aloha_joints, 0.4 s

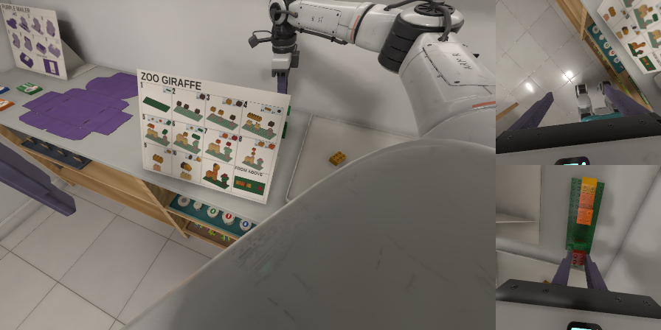R joints 98 55 -100 61 -88 95 -32, 518 -491 123, -10 -8 -99, 62 -79 0, 30. L joints 120 39 -86 114 121 -101 78, 344 140 295, 0 0 -100, 0 -100 0, 128. Torso joints 336. Base. Head -37 52. Camera 128 -44 498, 50 -38 -78, -60 -80 0
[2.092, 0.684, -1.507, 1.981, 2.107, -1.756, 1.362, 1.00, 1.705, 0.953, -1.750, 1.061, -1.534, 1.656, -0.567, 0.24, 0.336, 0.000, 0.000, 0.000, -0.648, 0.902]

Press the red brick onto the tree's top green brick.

[2.095, 0.684, -1.505, 1.980, 2.110, -1.759, 1.361, 1.00, 1.706, 0.961, -1.750, 1.079, -1.537, 1.654, -0.556, 0.33, 0.335, 0.000, 0.000, 0.000, -0.647, 0.901]
